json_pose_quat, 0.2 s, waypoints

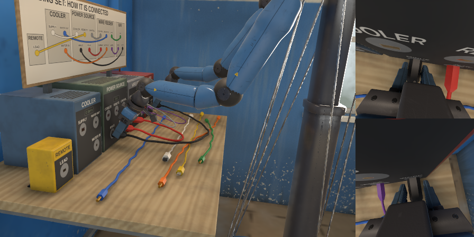R 646 -496 60, 51 0 -86, 0 -100 0, 41. L 651 79 60, 51 0 -86, -1 -100 0, 33. Base. Camera 235 1119 427, 16 -95 -26, -98 -18 5
{"right": {"position": [0.646, -0.496, 0.060], "rotation": [0.002, 0.965, 0.000, 0.263], "gripper": 0.041}, "left": {"position": [0.651, 0.079, 0.060], "rotation": [0.000, -0.965, 0.005, -0.262], "gripper": 0.033}, "base": [0.000, 0.000, 0.000]}

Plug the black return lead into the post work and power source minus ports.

{"right": {"position": [0.645, -0.497, 0.061], "rotation": [0.001, 0.965, 0.000, 0.263], "gripper": 0.042}, "left": {"position": [0.648, 0.079, 0.060], "rotation": [0.000, -0.964, 0.006, -0.265], "gripper": 0.039}}
